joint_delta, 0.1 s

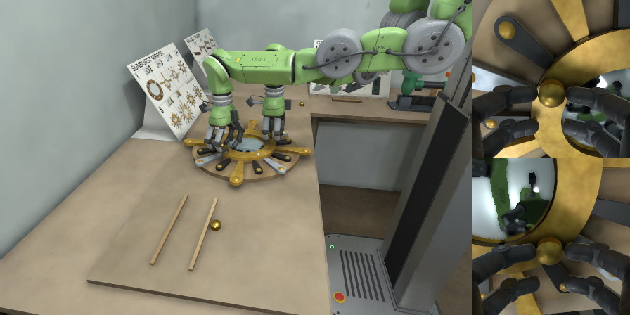R joints -27 -3 38 69 130 137 -108, 445 -5 856, -7 1 -100, -12 -99 0, 25, tips 18 -21 131, 18 20 131, -18 20 130, -18 -20 131. L joints -12 21 48 17 34 -109 109, 589 98 856, -6 3 -100, -47 -88 0, 25, tips 18 21 131, 18 -21 131, -18 -20 130, -18 20 130. Torso joints 765. Base. Camera 420 865 1304, 15 -84 -52, -98 -17 0

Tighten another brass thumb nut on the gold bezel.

R501499505495471513192499t500500500i500500499m500500500r500500499 L500503502493520500797501t500500500i500500500m500500500r500500500 B500500500
